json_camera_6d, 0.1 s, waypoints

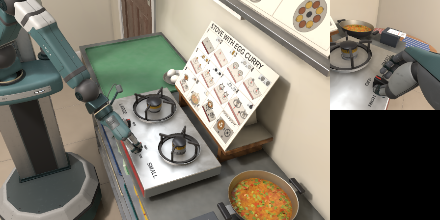R -98 111 1109, 46 58 67, 39 55 -74, 29, tips 15 25 125, 21 70 125, 4 68 126. Base. Camera 887, 0 -77 -63
{"arm": {"position": [-0.098, 0.111, 1.109], "rotation": [0.796, -0.605, -0.029, 0.391, 0.550, -0.738], "gripper": 0.029, "thumb": [0.015, 0.025, 0.125], "index": [0.021, 0.070, 0.125], "middle": [0.004, 0.068, 0.126]}, "base": [0.000, 0.000, 0.000]}

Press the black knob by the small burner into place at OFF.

{"arm": {"position": [-0.097, 0.113, 1.111], "rotation": [0.804, -0.594, -0.027, 0.389, 0.560, -0.731], "gripper": 0.021, "thumb": [0.016, 0.030, 0.124], "index": [0.021, 0.066, 0.125], "middle": [0.004, 0.065, 0.126]}, "base": [0.000, 0.000, 0.000]}
